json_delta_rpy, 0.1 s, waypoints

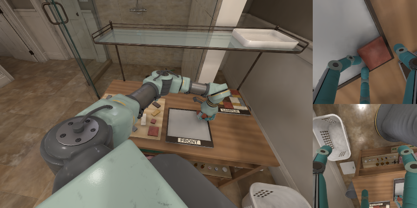R 367 -265 235, 0 0 -100, 0 100 0, 142, tips 0 -82 147, 71 41 147, -71 41 147. L 605 192 34, 11 9 -99, 76 63 15, 56, tips 0 73 146, 15 -8 146, -15 -9 147. Base. Head 47 46. Camera 81 58 622, 47 51 -72, 73 -68 0

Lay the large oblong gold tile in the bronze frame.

{"right": {"position": {"x": 0.1, "y": -0.4, "z": -0.2}}, "left": {"position": {"x": -0.4, "y": 0.0, "z": 9.7}, "thumb": {"thumb_x": 0.0, "thumb_y": -0.1, "thumb_z": 0.0}, "index": {"index_x": -0.1, "index_y": -0.3, "index_z": 0.6}, "middle": {"middle_x": 0.0, "middle_y": 0.2, "middle_z": -0.1}}, "head": {"pan": -0.2, "tilt": 0.0}}
